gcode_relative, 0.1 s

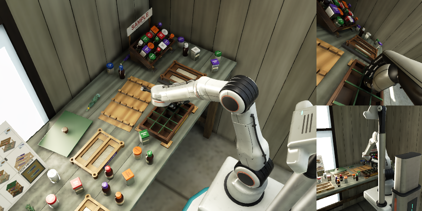R 543 -222 47, 1 -12 -99, -5 -99 12, 8, tips 20 51 176, 33 80 178, 9 81 178, -14 60 81, -32 59 73. Base. Camera 60 653 1288, 35 -52 -78, -83 -55 -1

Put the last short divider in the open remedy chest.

G91 G1 X0.0 Y0.0 Z0.0 A0.0 B0.0 C0.0 S13.2
M100 (ring) 0.2 -1.0 3.2
M100 (little) 0.4 -0.1 1.5
